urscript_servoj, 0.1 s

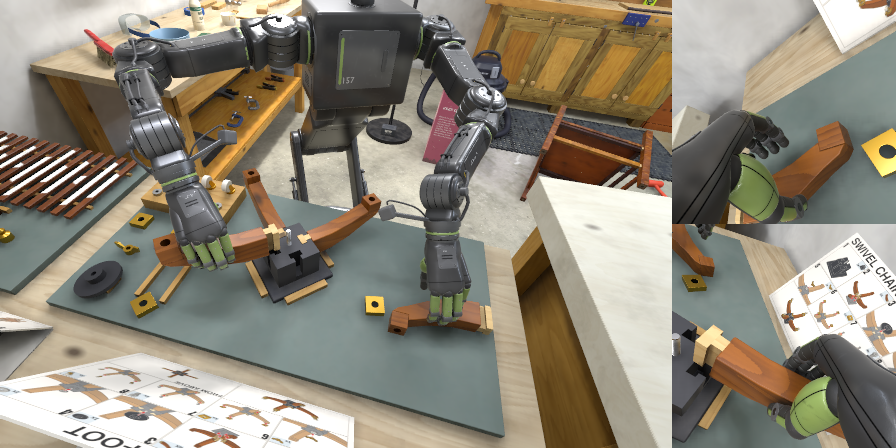R joints 74 77 -75 92 93 -53 -2, 509 -414 909, -3 9 -100, 96 28 -1, 27, tips 14 29 124, 19 71 125, 4 70 125, -12 70 121, -29 68 109. L joints 79 -1 -89 46 51 -56 44, 669 -36 837, 4 9 -100, -97 23 -2, 59, tips 15 -10 124, 21 -84 125, 4 -84 125, -12 -85 121, -27 -83 111. Torso joints 369. Base. Camera 922 -345 1385, -65 24 -72, 28 96 7
servoj([1.2891, 1.3490, -1.3022, 1.6057, 1.6208, -0.9274, -0.0384]) # right
rq_move(183) # right
set_thumb([0.014, 0.029, 0.124]) # right
set_index([0.019, 0.071, 0.125]) # right
set_middle([0.004, 0.070, 0.125]) # right
set_ring([-0.012, 0.070, 0.121]) # right
set_little([-0.029, 0.068, 0.109]) # right
servoj([1.3847, -0.0235, -1.5589, 0.8112, 0.8976, -0.9839, 0.7749]) # left
rq_move(99) # left
set_thumb([0.015, -0.010, 0.124]) # left
set_index([0.021, -0.084, 0.125]) # left
set_middle([0.004, -0.084, 0.125]) # left
set_ring([-0.012, -0.085, 0.121]) # left
set_little([-0.027, -0.083, 0.111]) # left
set_torso([0.369])
set_base([0.000, 0.000, 0.0000])

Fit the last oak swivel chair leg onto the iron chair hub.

servoj([1.2816, 1.3443, -1.3033, 1.5964, 1.6312, -0.9299, -0.0659]) # right
rq_move(224) # right
set_thumb([0.016, 0.080, 0.092]) # right
set_index([0.020, 0.036, 0.111]) # right
set_middle([0.005, 0.053, 0.118]) # right
set_ring([-0.011, 0.062, 0.119]) # right
set_little([-0.028, 0.063, 0.109]) # right
rq_move(98) # left
set_middle([0.004, -0.085, 0.125]) # left
set_ring([-0.012, -0.084, 0.121]) # left
set_little([-0.028, -0.086, 0.109]) # left
set_base([0.000, 0.000, 0.0004])
